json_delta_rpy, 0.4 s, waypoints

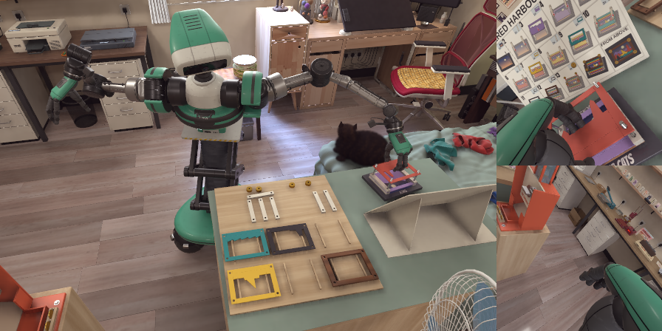R 327 -449 309, 0 0 -100, 76 -65 0, 96, tips 15 -12 123, 21 106 124, 4 106 125, -13 107 122, -28 104 102. L 233 797 84, 1 1 -100, -89 -46 -2, 41, tips 15 -19 124, 24 -75 125, 6 -75 125, -10 -43 56, -22 -42 51. Base. Camera 1248 294 925, -75 -7 -66, -9 100 0

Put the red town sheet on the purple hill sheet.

{"right": {"position": {"x": 0.1, "y": -0.1, "z": -0.1}, "thumb": {"thumb_x": -0.1, "thumb_y": 0.0, "thumb_z": 0.0}}, "left": {"position": {"x": 0.2, "y": 0.0, "z": -18.4}, "grip": 0.28, "thumb": {"thumb_x": 0.5, "thumb_y": -11.9, "thumb_z": -2.0}, "index": {"index_x": -0.1, "index_y": 6.7, "index_z": -0.9}, "middle": {"middle_x": -0.6, "middle_y": 5.6, "middle_z": -1.3}, "ring": {"ring_x": -0.2, "ring_y": -0.3, "ring_z": -0.2}, "little": {"little_x": 0.4, "little_y": 0.0, "little_z": 0.0}}, "base": {"forward": 0.1, "left": -0.1, "turn_left": 0.0}}
